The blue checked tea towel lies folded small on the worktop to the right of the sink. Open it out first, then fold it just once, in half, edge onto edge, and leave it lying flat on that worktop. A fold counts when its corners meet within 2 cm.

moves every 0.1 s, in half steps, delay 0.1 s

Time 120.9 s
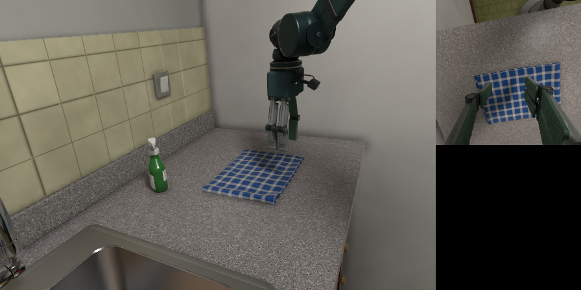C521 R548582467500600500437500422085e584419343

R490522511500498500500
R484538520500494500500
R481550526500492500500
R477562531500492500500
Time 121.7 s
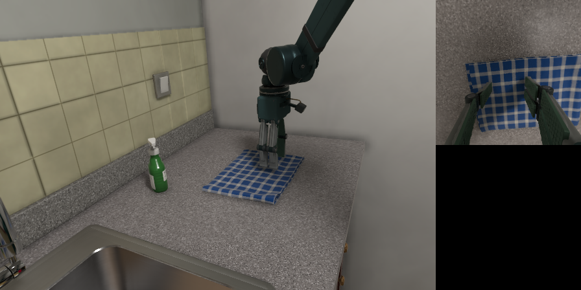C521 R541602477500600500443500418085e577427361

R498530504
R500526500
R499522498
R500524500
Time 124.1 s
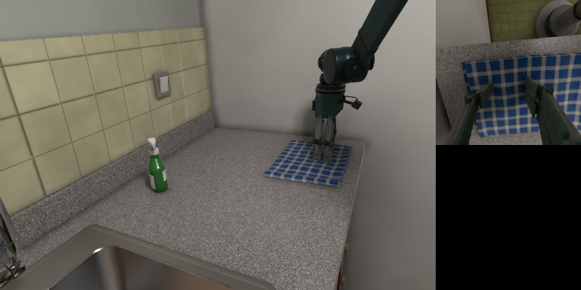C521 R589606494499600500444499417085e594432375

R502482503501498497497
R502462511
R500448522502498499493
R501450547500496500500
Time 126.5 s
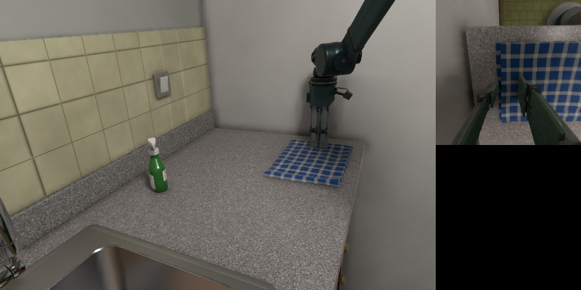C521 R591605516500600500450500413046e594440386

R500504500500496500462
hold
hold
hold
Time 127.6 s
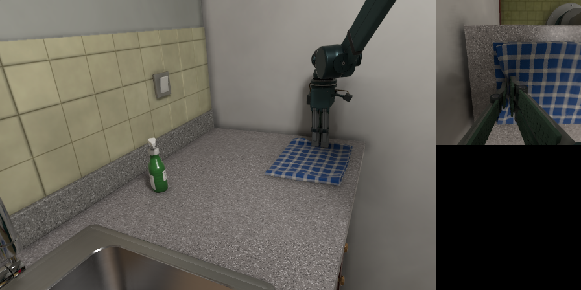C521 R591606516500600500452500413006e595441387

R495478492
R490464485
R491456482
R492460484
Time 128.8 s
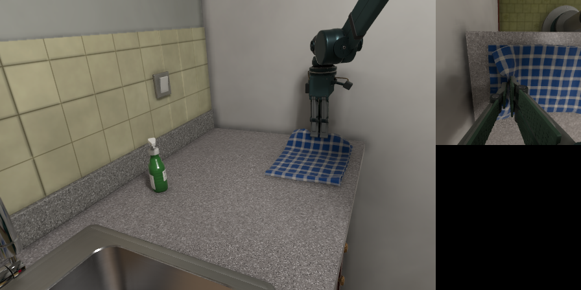C521 R588593510500600500452500413006e594434378

R474452452
R467440441
R463438436
R461436432
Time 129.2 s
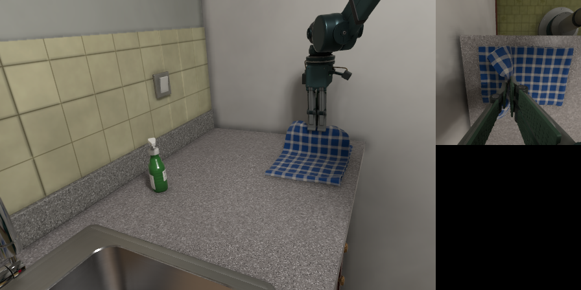C521 R581582499500600501452501413006e592427365

R461434432
R461434432
R462434434
R464434433
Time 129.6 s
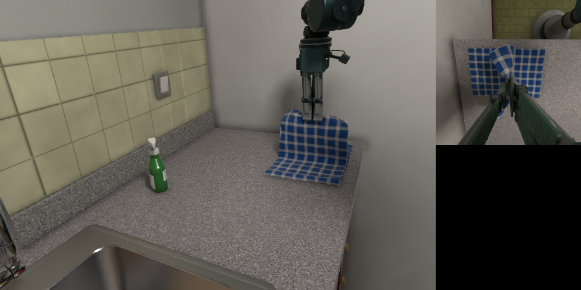C521 R573567484501600501451501413006e591419346

R461434432
R461436432
R461436432
R460440430
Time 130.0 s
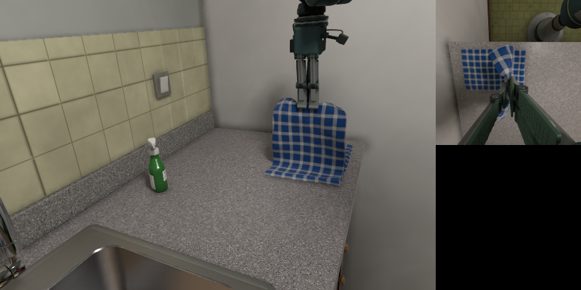C521 R563551467501600501451501413006e592413322

R457448425
R454472420
R453498416
R454528420497500502500
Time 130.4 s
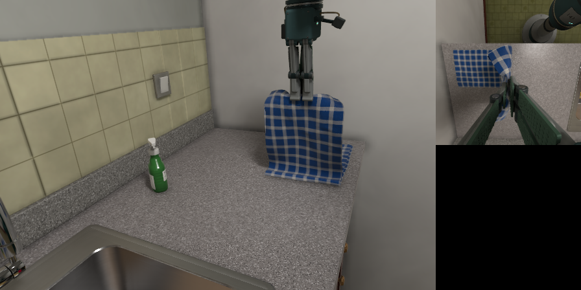C521 R554544449501600502451502413006e595411305

R457550425
R461562432
R463564431
R462568434
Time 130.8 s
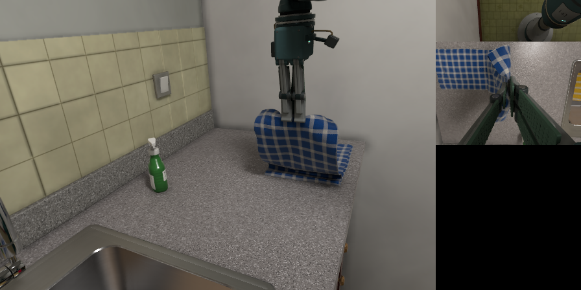C521 R545557433501600501451502413006e596411300

R461568435
R461566435
R462566434
R462568434
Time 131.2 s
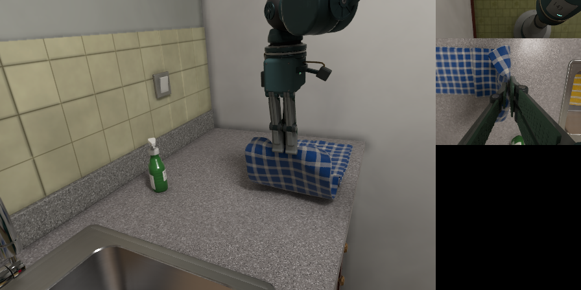C521 R536572418501600502451502413006e596411300

R462568434
R462566434
R462566434
R464564440
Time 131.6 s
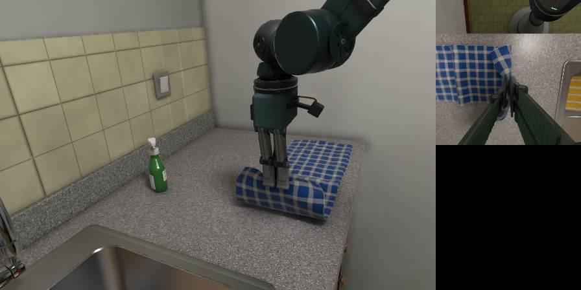C521 R529585405501600502451502413006e594411303

R468562447
R474558455
R479552464
R485540476
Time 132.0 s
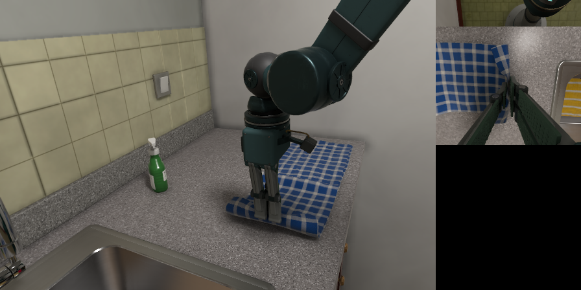C521 R522600393500600501451501413006e587412311

R490528485496500500533
R495514492
R496502498498500501500
R500498500
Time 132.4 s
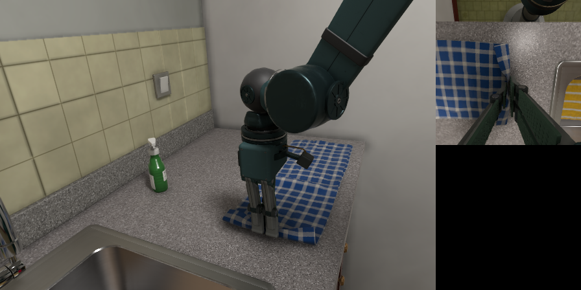C521 R521603391500600500451500413006e584413315

R500500500
R495504492
R488508481
R484506472
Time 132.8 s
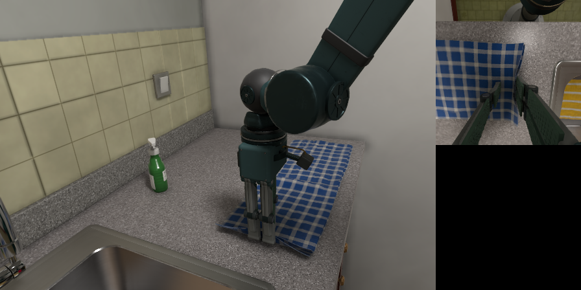C521 R520604390500600500451500413040e584413314

R482502469
R481500467
R481500467
R482500464
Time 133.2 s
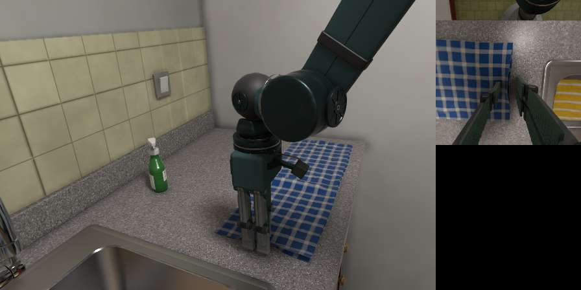C521 R516604383500600501451501413040e583413313

R483500466
R483500470
R488498477
R492500488
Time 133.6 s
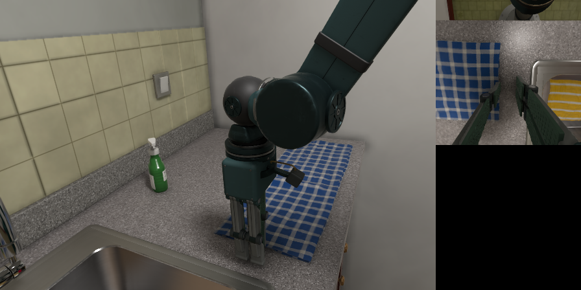C521 R513604376501600501451501413040e584412310

R498500497
hold
hold
hold
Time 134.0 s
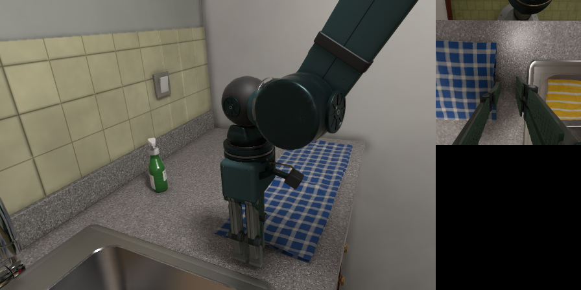C521 R512604375500600500451500413040e584412310

R500486500
R503470501
R510456501500504500500
R515450502500510500503
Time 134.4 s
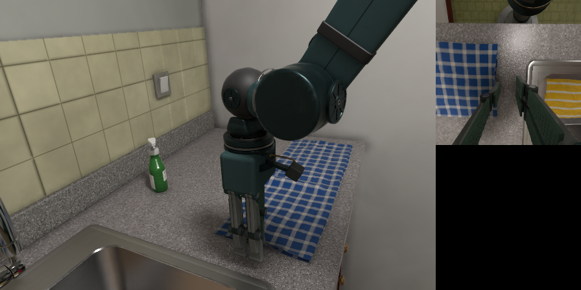C521 R513598375500600499450500413040e590411305

R515462502500520500500
R513482501503530501504
R513492501503534501500
R517492501500534500500
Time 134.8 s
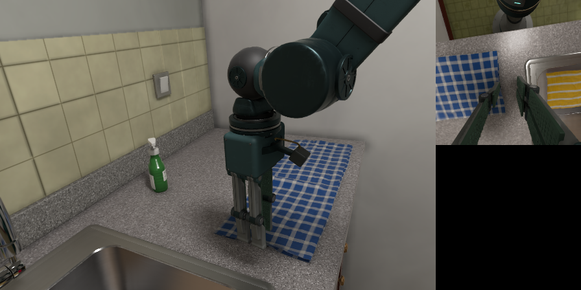C521 R516593375500600500436500423044e596411299

R517492504500534500500
R518492503500536500503
R520494501502534499500
R521496503501534497500
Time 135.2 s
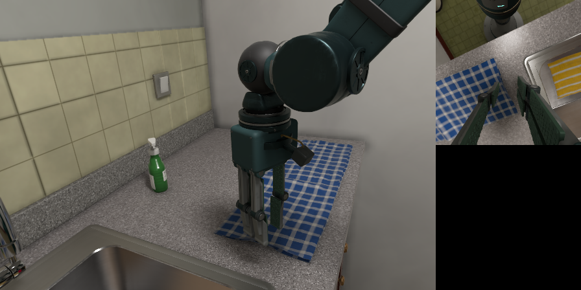C521 R520591376499600500416499445047e601411295

R520496501499534498500
R519496504500534500504
R520494501502534499500
R520494501502534499500
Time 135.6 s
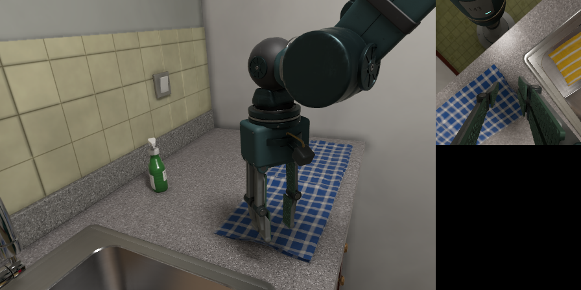C521 R524590376499600500406499467051e602411293

R520496501500534500500
R521496503500534500503
R519494504501534497500
R521494503501534497500
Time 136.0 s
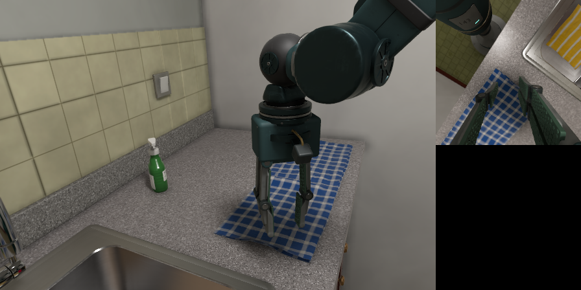C521 R529589377499600500400499493054e605412289

R520496501500534500500
R520496501500534500504
R518498503502534499500
R517500504501534497500
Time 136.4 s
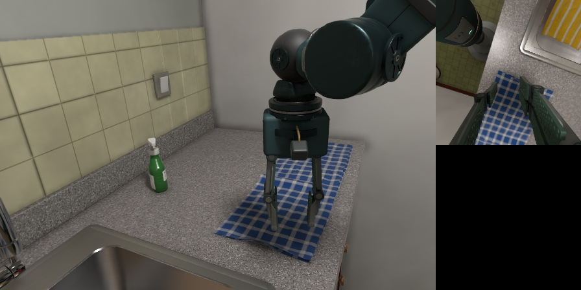C521 R533588377499600499402499520058e607412286

R515502502501534497500
R513506501502532499500
R516514499500526500500
R518524503500520500503
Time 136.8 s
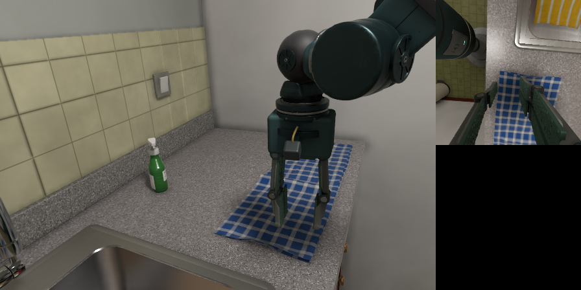C521 R536589378500600500410500544058e608412284

R512530504500512500500
R504528500
R502516499
R502504499
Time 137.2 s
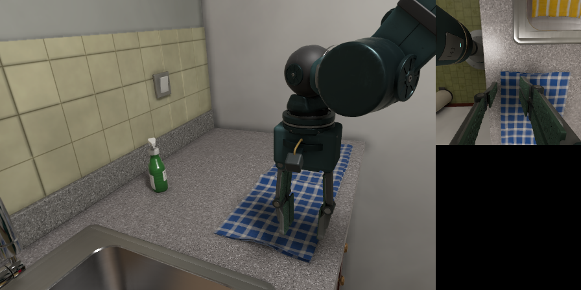C521 R539595378499600500414499550058e604412289

hold
hold
hold
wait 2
R496514500500500500491
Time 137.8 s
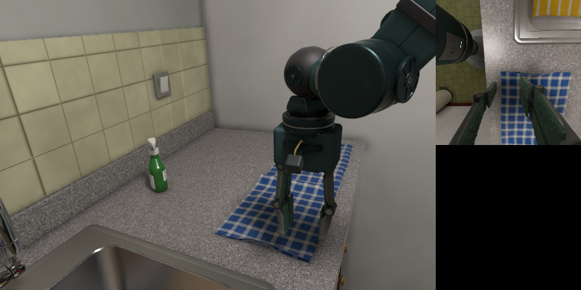C521 R539595378500600500414500550061e603412290

R494528502500500500483
R492538503
R494540502
R496538500
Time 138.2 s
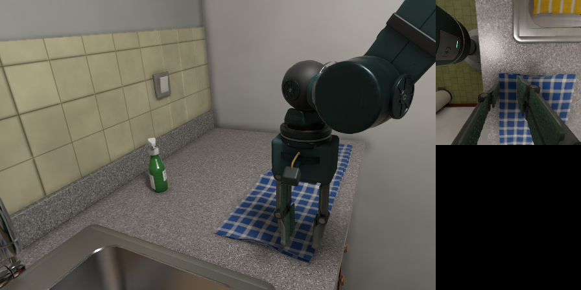C521 R537603378499600500414499550044e596411300

R499528498
R500514500
hold
hold
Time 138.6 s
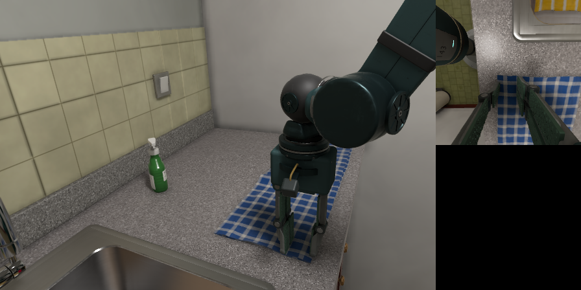C521 R537606378499600500414500550044e593411304

hold
hold
R500504500502498499490
R500502500502496499490
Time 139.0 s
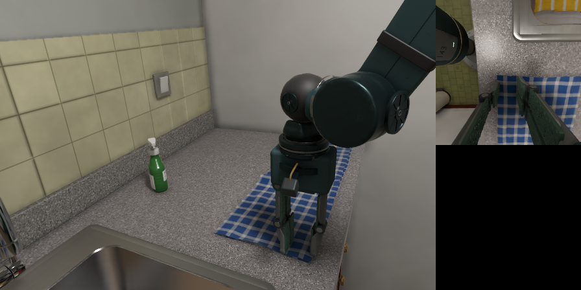C521 R537606378500600500413500550044e593411304

R500502500500498500490
R500502500500500500490
R498502501500500500490
R500502500500500500490
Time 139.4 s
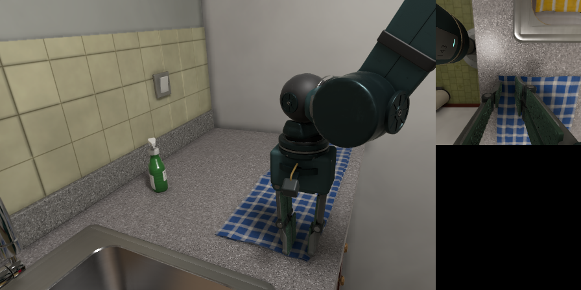C521 R537606378500600500413500549034e593411304

R500502500500500500490
R500502500500500500490
R500500500500500500490
R500500500500500500492
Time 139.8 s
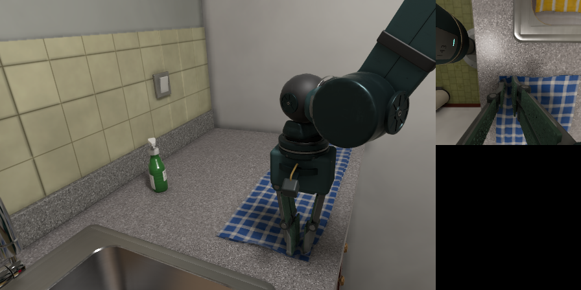C521 R537606378500600500413500549016e593411304

R500502500500500500492
hold
R500500500499500498495
hold
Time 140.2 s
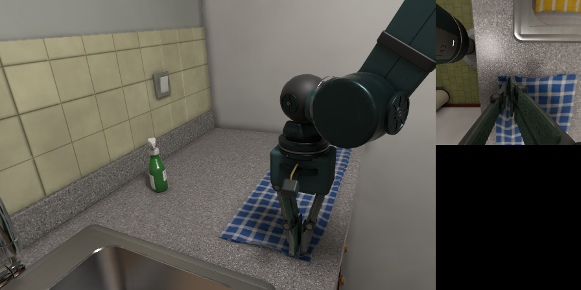C521 R537606378500600500413500549003e593411304

R500500500500500500500
hold
R498496501
R493488504
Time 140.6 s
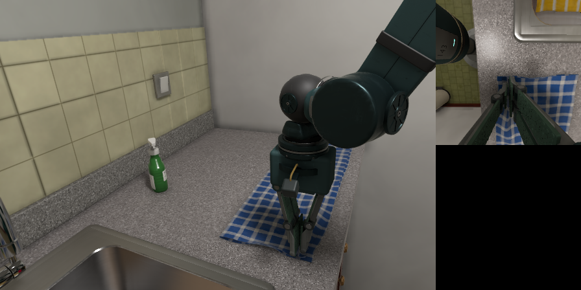C521 R537606378500600500413500549002e593411304

R488476508
R481466512
R479462511
R482468509
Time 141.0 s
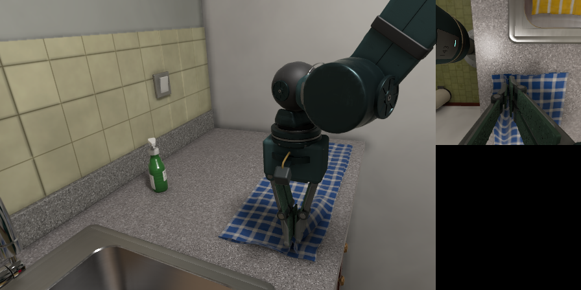C521 R533599380501600499413501549002e597411299

R487478506
hold
hold
hold
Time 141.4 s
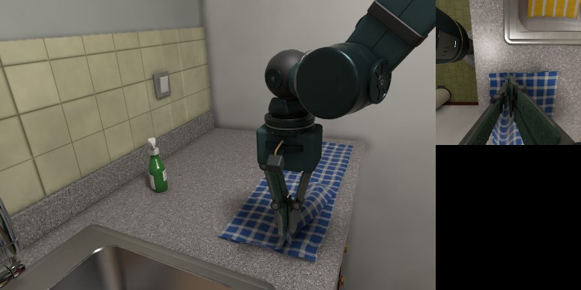C521 R532596381500600500413500549002e598411297

hold
R490492506
R480480513500502500500
R465466523500504500500
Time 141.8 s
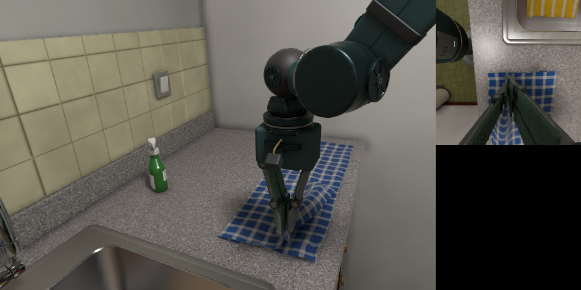C521 R530594383500600500413500549002e598411297

R452456533500506500500
R442446539501508502500
R437440543501508502500
R434438542501508502500
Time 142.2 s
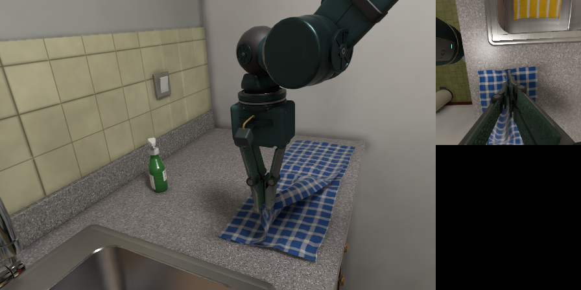C521 R519584389501600500415501553002e598411297

R431442544500508504500
R428454546500510504500
R420470549502510503500
R415498550505506504500
